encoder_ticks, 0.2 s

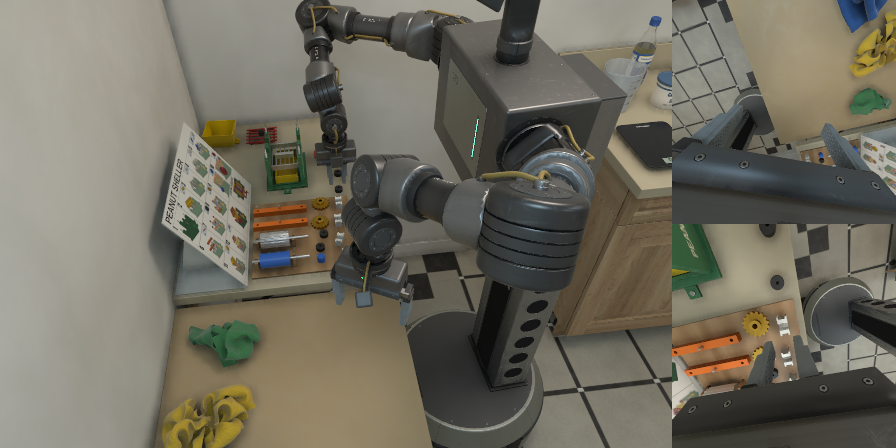R joints 92 41 -118 130 -68 -16 89, 374 -273 105, 0 0 -100, -100 6 0, 27. L joints 136 49 -130 132 -69 19 -136, 401 340 313, 0 0 -100, 84 -54 1, 110. Torso joints 849. Base. Camera 508 874 1059, -7 -71 -70, -99 16 -6
3091,2515,702,3529,1275,1865,3063,27,3597,2608,566,3554,1266,2262,498,110,849,0,0,2048

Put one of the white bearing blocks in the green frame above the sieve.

3022,2514,710,3482,1292,1817,3017,27,3598,2610,566,3554,1265,2262,496,110,849,0,0,2048
